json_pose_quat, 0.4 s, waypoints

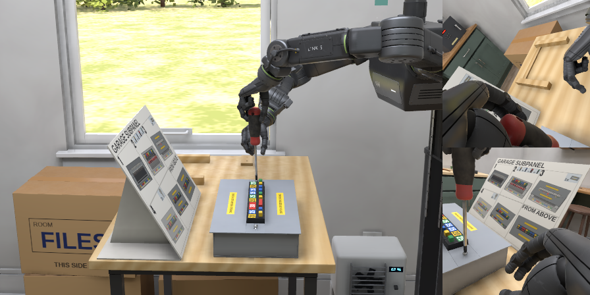R 511 10 115, -3 59 -81, 94 28 17, 18, tips 13 24 104, 20 54 105, 5 55 105, -8 34 56, -18 33 50. L 547 145 247, 0 1 -100, -72 70 1, 26, tips 13 -20 104, 21 -58 106, 5 -58 105, -8 -36 47, -18 -35 43. Base. Camera 860 1698 619, -14 -95 -27, -99 15 -1
{"right": {"position": [0.511, 0.010, 0.115], "rotation": [0.191, -0.547, -0.777, -0.247], "gripper": 0.018, "thumb": [0.013, 0.024, 0.104], "index": [0.020, 0.054, 0.105], "middle": [0.005, 0.055, 0.105], "ring": [-0.008, 0.034, 0.056], "little": [-0.018, 0.033, 0.050]}, "left": {"position": [0.547, 0.145, 0.247], "rotation": [0.000, -0.388, 0.922, 0.004], "gripper": 0.026, "thumb": [0.013, -0.020, 0.104], "index": [0.021, -0.058, 0.106], "middle": [0.005, -0.058, 0.105], "ring": [-0.008, -0.036, 0.047], "little": [-0.018, -0.035, 0.043]}, "base": [0.000, 0.000, 0.000]}

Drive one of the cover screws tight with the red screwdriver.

{"right": {"position": [0.511, 0.010, 0.114]}, "left": {"position": [0.539, 0.147, 0.248], "rotation": [0.000, -0.777, 0.629, 0.001], "gripper": 0.011, "thumb": [0.014, -0.040, 0.098], "index": [0.019, -0.049, 0.103], "middle": [0.005, -0.047, 0.101], "ring": [-0.009, -0.036, 0.047], "little": [-0.017, -0.034, 0.043]}}
